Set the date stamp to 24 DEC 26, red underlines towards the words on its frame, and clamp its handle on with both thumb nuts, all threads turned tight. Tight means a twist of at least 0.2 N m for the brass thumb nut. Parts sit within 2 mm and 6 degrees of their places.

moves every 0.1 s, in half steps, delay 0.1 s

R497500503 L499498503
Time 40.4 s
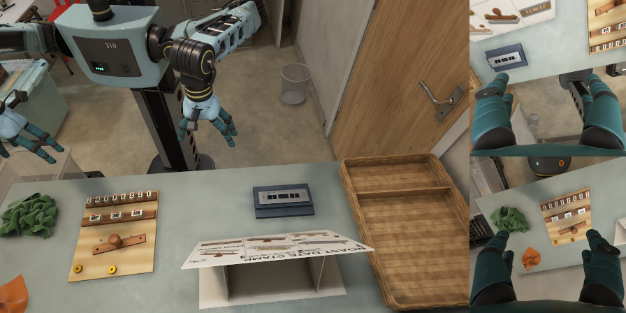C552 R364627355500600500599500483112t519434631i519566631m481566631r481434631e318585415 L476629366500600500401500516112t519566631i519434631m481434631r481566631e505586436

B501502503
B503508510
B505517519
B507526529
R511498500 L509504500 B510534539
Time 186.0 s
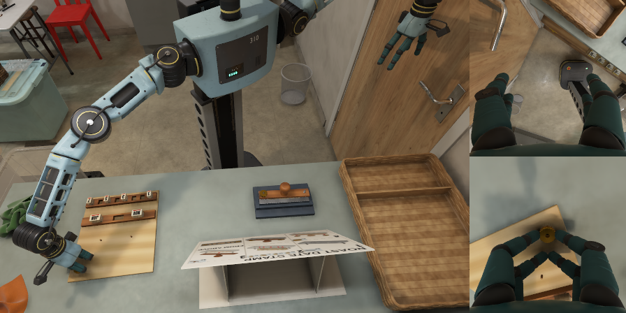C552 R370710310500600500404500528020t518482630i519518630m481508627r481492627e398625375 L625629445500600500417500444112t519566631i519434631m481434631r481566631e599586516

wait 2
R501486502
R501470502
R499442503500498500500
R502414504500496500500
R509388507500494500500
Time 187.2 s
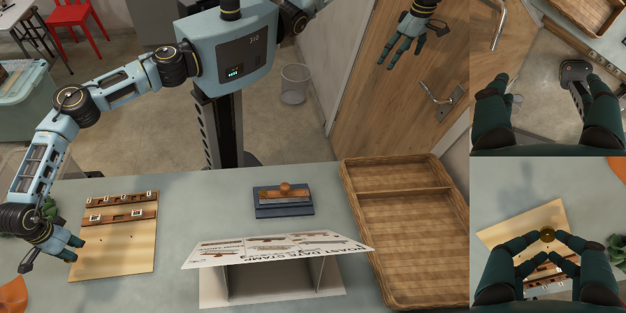C552 R378683312500600500403500523020t518482630i519518630m481508627r481492627e386618389 L625629445500600500417500444112t519566631i519434631m481434631r481566631e599586516

R636464548502490499500e479500537
R642476552502490499500e487502525
R645482553501488497500e493504514
R645484553501488497500e499502503
R645486553503488497500e503500492
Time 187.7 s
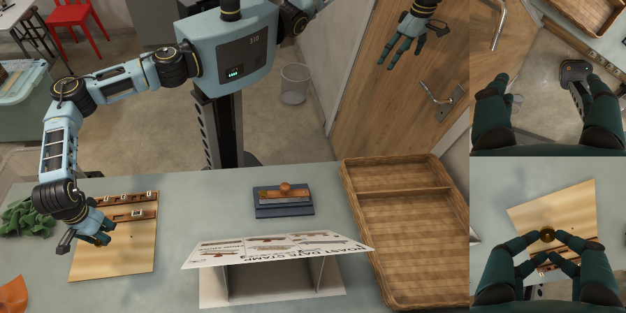C552 R404677321499600499401499517020t518482630i519518630m481508627r481492627e383618395 L625629445500600500417500444112t519566631i519434631m481434631r481566631e599586516

R645486553503488497500e509498481
R645486553503488497500e516498471
R645486553502486499500e521498463
R645486553502486499500
R647486552502486499500
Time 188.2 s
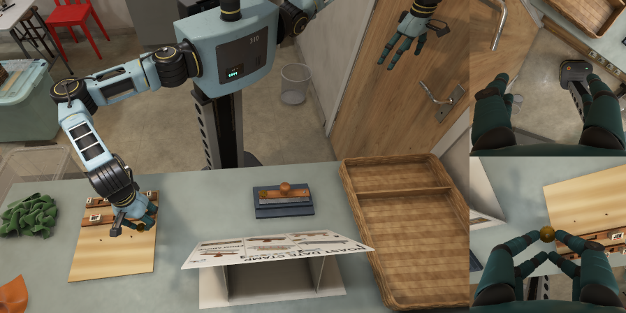C552 R432674330500600500400500509020t518482630i519518630m481508627r481492627e386617390 L625629445500600500417500444112t519566631i519434631m481434631r481566631e599586516

R645488553501488497500i500488495
R646492554501488497500
R646496554501486497500
R645502553502486499500e573494422 Le502500499
R645506553502486499500
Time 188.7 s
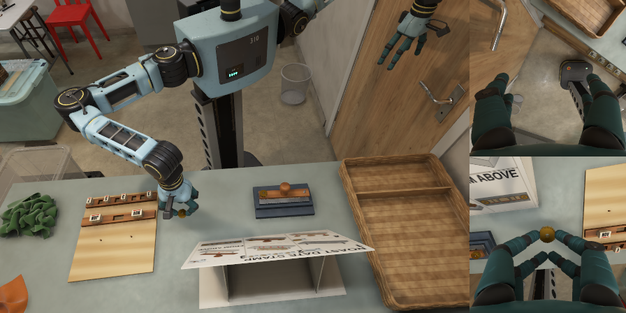C552 R460672339500600499400500500020t518481630i519518630m481508627r481492627e396617377 L625629445500600500417500444112t519566631i519434631m481434631r481566631e599586516

R644510551502488499500
R643512553501488497500
R643514553501488497500
R643514553501488497500e622500438
R644514551501488497500e629500446
